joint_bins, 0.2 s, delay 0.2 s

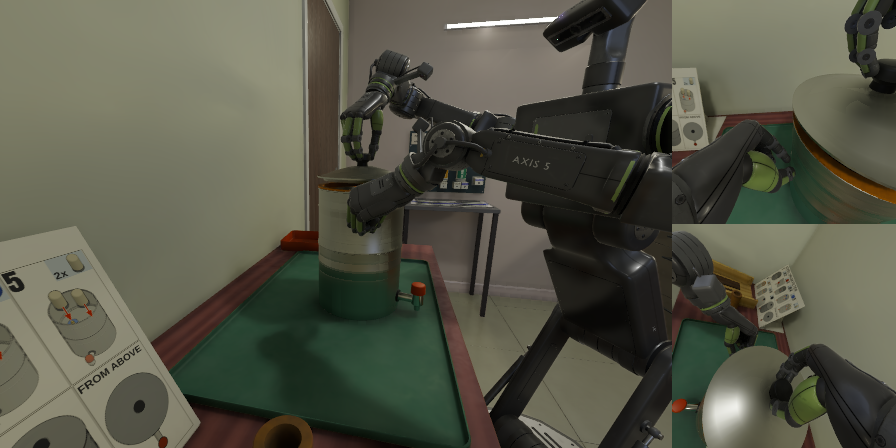R joints 120 44 -102 104 92 -64 36, 513 -133 359, 0 0 -100, 90 43 0, 28, tips 15 24 124, 23 66 124, 6 69 125, -10 43 56, -22 41 51. L joints 70 30 -69 94 67 -53 57, 546 -26 220, -15 -55 -82, -96 27 0, 0, tips 15 -36 125, 16 -58 126, 7 -43 74, -10 -40 66, -22 -39 59. Torso joints 470. Base. Camera 766 503 359, -28 -93 -23, -96 28 1

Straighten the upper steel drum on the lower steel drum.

126 129 127 131 124 130 131 36 128 128 128 128 128 128 128 128 128 128 128 128 128 128 128 128 128 128 128 128 128 128 0 128 128 128 128 128 128 128 128 128 128 128 128 128 128 128 128 128 128 128
